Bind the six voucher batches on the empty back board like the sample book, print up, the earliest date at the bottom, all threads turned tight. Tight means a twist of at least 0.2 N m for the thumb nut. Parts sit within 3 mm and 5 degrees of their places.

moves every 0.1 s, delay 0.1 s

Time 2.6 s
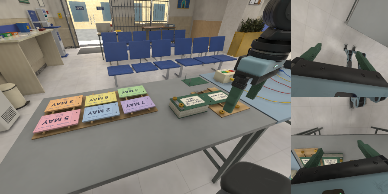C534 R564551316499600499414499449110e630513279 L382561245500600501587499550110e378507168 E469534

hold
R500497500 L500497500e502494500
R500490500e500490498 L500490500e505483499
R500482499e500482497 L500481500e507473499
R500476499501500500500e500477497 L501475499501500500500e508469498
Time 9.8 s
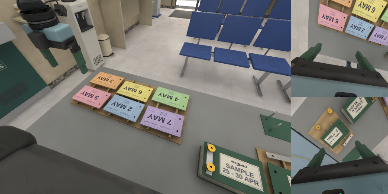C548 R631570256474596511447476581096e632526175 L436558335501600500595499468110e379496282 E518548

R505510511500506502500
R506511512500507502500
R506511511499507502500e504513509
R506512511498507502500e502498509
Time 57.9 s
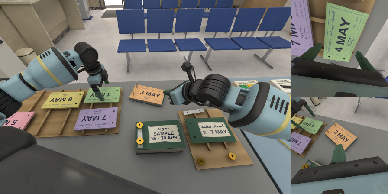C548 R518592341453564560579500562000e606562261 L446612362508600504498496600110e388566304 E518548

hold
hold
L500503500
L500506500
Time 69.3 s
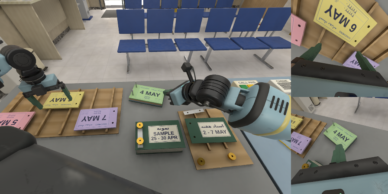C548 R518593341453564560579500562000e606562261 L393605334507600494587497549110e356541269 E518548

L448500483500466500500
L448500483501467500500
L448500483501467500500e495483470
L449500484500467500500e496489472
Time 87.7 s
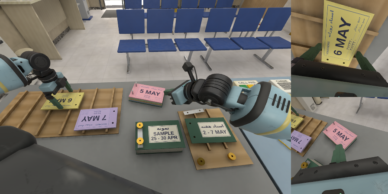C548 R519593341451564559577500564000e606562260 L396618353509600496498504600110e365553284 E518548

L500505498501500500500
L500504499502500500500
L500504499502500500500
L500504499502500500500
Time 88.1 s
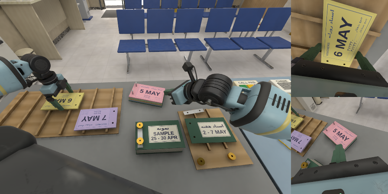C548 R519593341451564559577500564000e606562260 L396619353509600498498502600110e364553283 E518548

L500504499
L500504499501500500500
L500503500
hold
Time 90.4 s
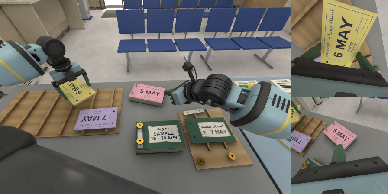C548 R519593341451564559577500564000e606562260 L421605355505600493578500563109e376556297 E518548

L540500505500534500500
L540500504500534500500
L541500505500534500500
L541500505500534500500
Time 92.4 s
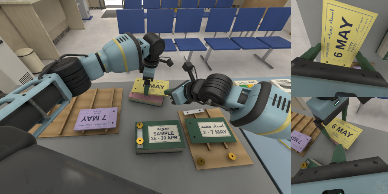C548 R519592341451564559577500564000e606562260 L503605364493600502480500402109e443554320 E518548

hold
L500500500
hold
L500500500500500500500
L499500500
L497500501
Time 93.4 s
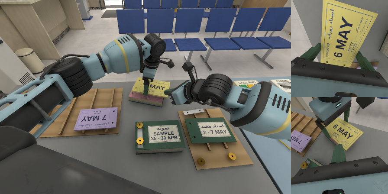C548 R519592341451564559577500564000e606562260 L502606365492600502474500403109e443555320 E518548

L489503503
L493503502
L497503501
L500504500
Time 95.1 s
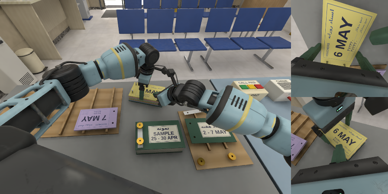C548 R505607351451564559576500564000e590570268 L498616366492600502474500403110e440560320 E518548

R495513505
R499510502
R500506500
hold
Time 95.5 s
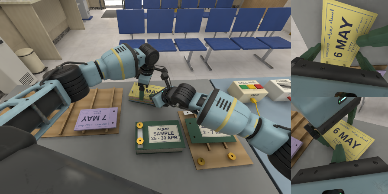C548 R503611353450564559576500565000e588572269 L498616366493600502474500403110e440560320 E518548

R501506500
R501506500499500499500
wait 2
L500499500
L500495500
L500488500
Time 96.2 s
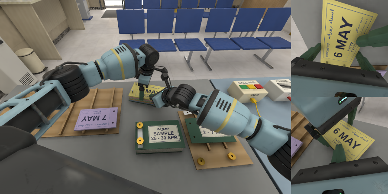C548 R503611353450563559576500565000e588572269 L498616366492600502474500403110e439560320 E518548

R501504499 L499481500500498500500
R503501498 L497475498500493500500
R505497495 L494474496500486500500
R512485491 L489480492499477500500e487491502
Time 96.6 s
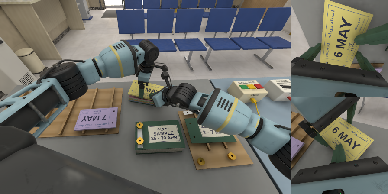C548 R503610353450563559576500565000e589572269 L497610366492600502479501402110e438558320 E518548

R519470485 L485493487499470500500
R527466479e534480487 L483498486499466500500
R530466477 L482500485499466500500
R525474482 L481501485499465500500
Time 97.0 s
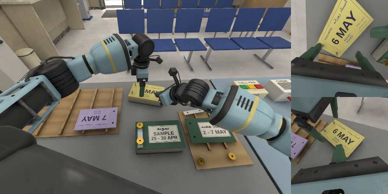C548 R513598345451564559576499565000e602564263 L490605360493600498526500404110e428558320 E518548

R515484488 L481501485499465500500
R507493495 L481501485499465500500
R502498499 L481500485500465501500e476505494
L482500485500465500500e476504494
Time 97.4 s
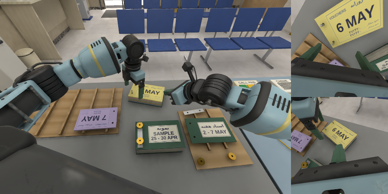C548 R519592341451564559576500565000e606562260 L482605354495600494571499430110e418561318 E518548

L482501484499465500500e475505492
L482501485499466500500
L482500485500466500500
L481500485500465499500
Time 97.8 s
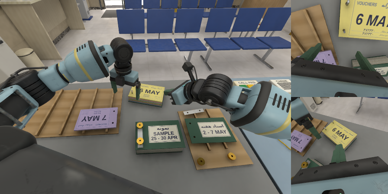C548 R519593341451564558576500565000e606562260 L474605347499600492597499474110e407564314 E518548

L481500485500465499500
L481500485500465500500
L482500485500465500500e474500487
L482500485500465499500e474498486
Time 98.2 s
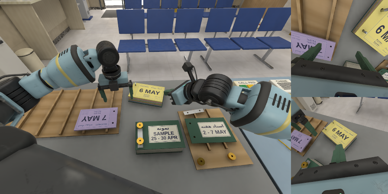C548 R519593341451564558576500565000e606562260 L467605341504600493598498520110e398565310 E518548

L482500485500466499500e475498485
L482500485500465500500
L481501485500465500500
L482502485500465499500
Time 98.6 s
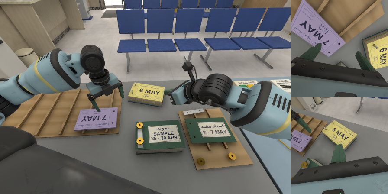C548 R518592341451564558576500565000e606562260 L458605334508600497570497571110e384564302 E518548

L483504486500465500500
L484509488500465500500
L486513489501466500500
L489514490501470500500
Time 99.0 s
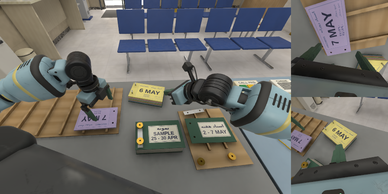C548 R518592341451564558576500565000e606562260 L451608328509600501525496597110e376563294 E518548

L491512492500475500500
L494508496500484500500
L498504498500492500500
L499502499500497500500
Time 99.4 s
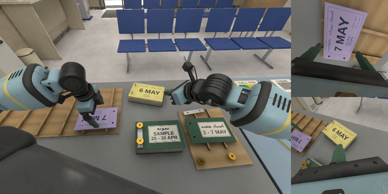C548 R518592341451564558576500565000e606562260 L448612325508600505494496600110e373563291 E518548

hold
hold
hold
L500503500
L500506500
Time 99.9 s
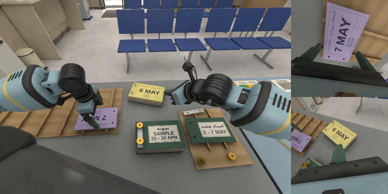C548 R518592341451564558576500565000e606562260 L447612325508600505493496600110e373563291 E518548

L500510499e499499499
L500512499
L500510501
L500508502
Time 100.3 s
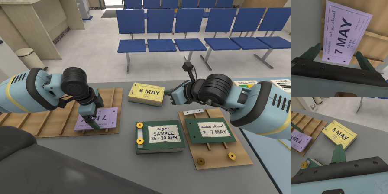C548 R518593341451564559576500565000e606562260 L447616325508600505493496600110e373564291 E518548

L500505502
L500505502499501500500
L500504502498501500500
L500505501497500500500
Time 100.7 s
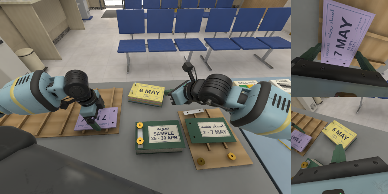C548 R518593341451564559576500565000e606562261 L447619326508600504494497600110e373565291 E518548

L500504501
L500504500498500500500
hold
hold
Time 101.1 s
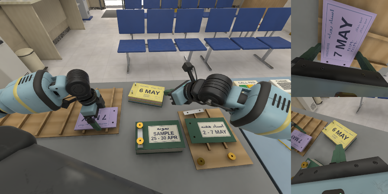C548 R518593341451564558576500565000e606562261 L447620326508600501493500600110e374566291 E518548

hold
L500500500500500500490
hold
hold
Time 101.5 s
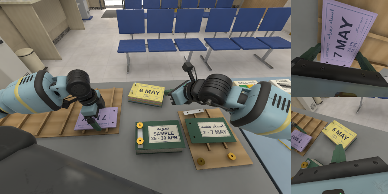C548 R518593341451564558576500565000e606562260 L447620326508600500493500600110e374566291 E518548

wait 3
L500496500
L500490500500502500500
L502483502500507500500
L504478503500513500500
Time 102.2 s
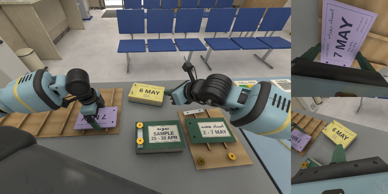C548 R518593341451564558576500565000e606562260 L447617326508600500496500600109e374565292 E518548

L507476505500522500500
L509476506500530500500
L512480508499533500500
L515486510499534500500
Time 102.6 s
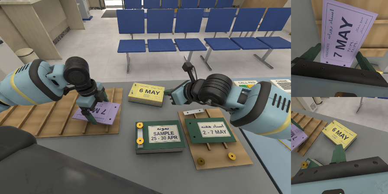C548 R519593341451564558576500565000e606562260 L451607328508600498532500595109e379564297 E518548

L518492512500535500500
L520497513500534500500e524501519
L521499514500534500500
L522500515500535500500
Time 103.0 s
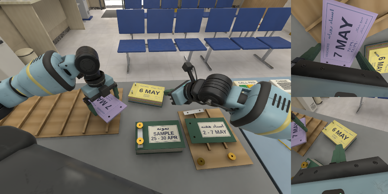C548 R518593341451564558576500565000e606562260 L459604334506600493574500567109e389565305 E518548

L522500515501535500500
L522500514501534500500
L522499514500534500500e527496515
L522500514500535500500e525487515
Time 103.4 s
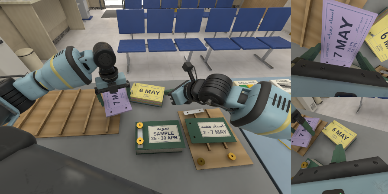C548 R518593341451564558576500565000e606562260 L468605340502600492598500521109e401565312 E518548

L522500515500535500500e524486514
L521499515500535500500
L522499515500534499500
L522499515501534499500
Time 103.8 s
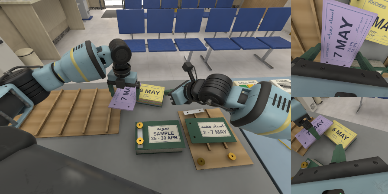C548 R518592341451564558576500565000e606562260 L478604346497600492595500469109e412560317 E518548

L522500514501535500500
L522500514500535500500
L522499515500535499500
L521500515500535499500
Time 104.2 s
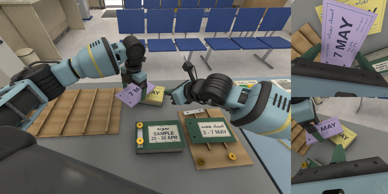C548 R518592341451564558576500565000e606562260 L487604353494600494567500425109e424558320 E518548

L521500514500535500500e526490504
L522500514500534500500
L522499515501534499500
L521500514500534499500
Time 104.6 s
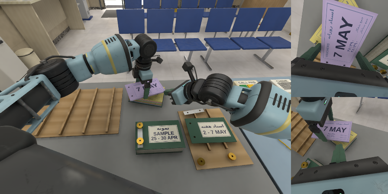C548 R518592341451564558576500565000e606562260 L497604359493600498521499402109e436555321 E518548

L518501512500531500500
L515503510500526500500
L509503506501516499500
L504502503501508499500
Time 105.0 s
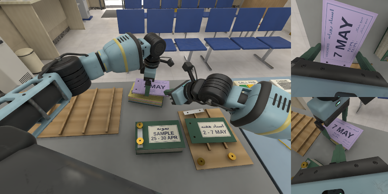C548 R518592341451564558576500565000e606562260 L504605364493600501479499402109e444554320 E518548

L501501501500503500500
hold
hold
hold
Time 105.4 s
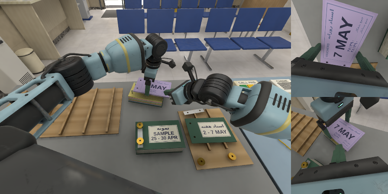C548 R518592341451564558576500565000e606562260 L505606364493600501474500403109e445554320 E518548

L497500500
L494500501
L489501502500499500500
L486502502500498500500
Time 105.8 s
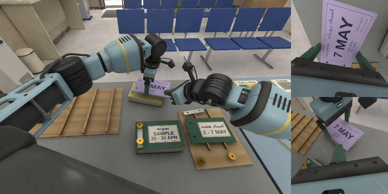C548 R518592341451564558576500565000e606562260 L503606364493600502475500403109e443554320 E518548

L486503502
L489503502500499499500
L493503501
L497504500
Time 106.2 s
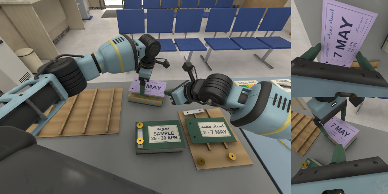C548 R518592341451564558576500565000e606562260 L498607365494600502477500403109e437555321 E518548

L499504500
L500504500
L500503500e500498500
L500502500
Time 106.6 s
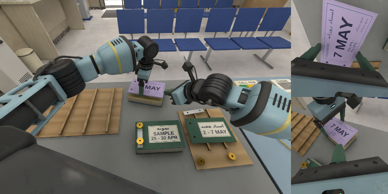C548 R518592341451564558576500565000e606562260 L497609365494600502477500403109e437556320 E518548

L500500501501500500500
hold
hold
R496504503 L500502500
